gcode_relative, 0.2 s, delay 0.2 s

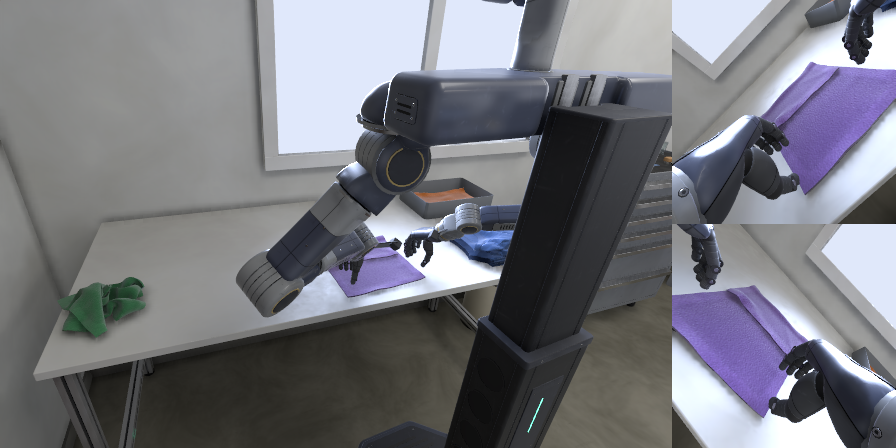R 374 -116 864, 11 3 -99, 96 26 12, 44, tips 15 18 124, 21 76 125, 4 76 125, -12 77 122, -28 79 109. L 373 114 864, 11 -3 -99, -96 27 -12, 44, tips 15 -17 124, 21 -76 126, 4 -76 125, -12 -77 122, -28 -79 109. Base. Camera -428 544 1491, 81 -37 -46, -40 -91 4

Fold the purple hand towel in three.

T1 G91 G1 X-5.9 Y-0.2 Z-0.2 A-0.1 B0.9 C0.0 S43.9
T2 G91 G1 X-6.2 Y0.1 Z-0.3 A0.0 B0.8 C0.0 S43.8
